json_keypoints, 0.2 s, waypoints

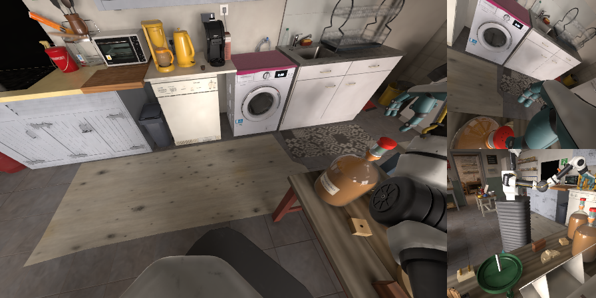R 700 -132 459, 0 0 -100, 90 43 0, 62, tips 15 9 125, 24 85 125, 6 86 125, -10 40 66, -21 39 59. Base. Camera 80 48 764, 50 43 -75, 63 -78 -3
{"arm": {"points": [700.1, -132.4, 579.5, 663.0, -149.9, 459.5, 736.9, -114.4, 459.5], "thumb": [15.0, 8.5, 124.6], "index": [23.8, 85.3, 125.1], "middle": [6.2, 85.7, 125.4], "ring": [-9.9, 39.9, 65.8], "little": [-21.4, 38.6, 59.1]}, "base": [0.0, 0.0, 0.000]}

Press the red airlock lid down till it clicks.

{"done": true}
